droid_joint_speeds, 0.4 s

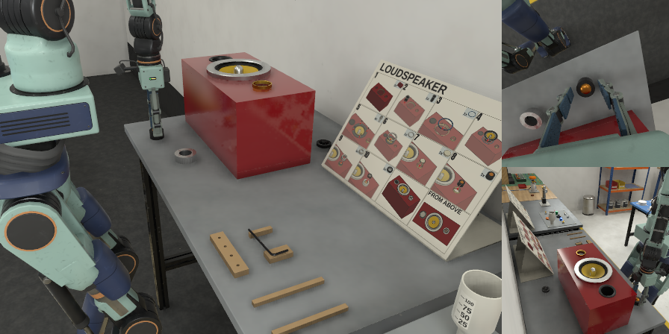R joints -42 41 1 130 -3 10 52, 290 239 41, 0 0 -100, 13 99 0, 60. Torso joints 396. Base. Camera 16 -979 549, 38 80 -47, 90 -43 0

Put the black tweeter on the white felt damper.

[0.00, 0.00, 0.00, 0.00, 0.00, 0.00, 0.00, 0.78, 0.000, 0.000, 0.000, 0.000]
